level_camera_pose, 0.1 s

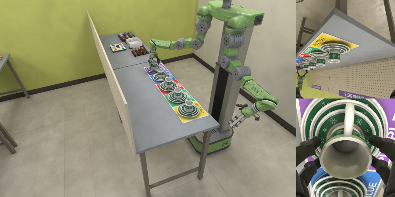R -2 1022 1965, 0 100 0, 89 0 45, 73, tips 19 -45 147, 18 44 147, -18 44 147, -18 -43 147. L 525 945 967, -56 74 36, -54 0 -84, 126, tips 19 101 127, 18 -102 129, -18 -102 128, -18 102 129. Base. Camera 1919, -4 61 79, 100 7 0
R500755741500600500589500545073t500500500i500500500m500500500r500500500 L631736492444574536446500416126t500500500i500500500m500500500r500500500 B500500500

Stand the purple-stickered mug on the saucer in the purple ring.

R500755741500600500590500545081t500497500i500504500m500505500r500495500 Li500500499m500500499r500501499
